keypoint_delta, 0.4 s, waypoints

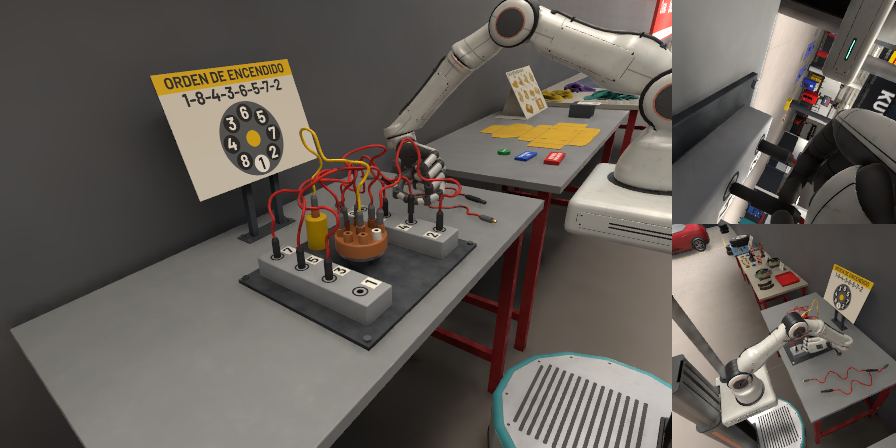R 160 388 928, -50 32 -80, 85 3 -52, 0, tips 24 50 155, 26 80 157, 9 64 89, -14 61 79, -31 59 72. Base. Camera 1328, -3 43 90, 100 7 0

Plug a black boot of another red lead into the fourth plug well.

R501494500503500498495500503t503519490i504483489m500501497r499502497l500501498
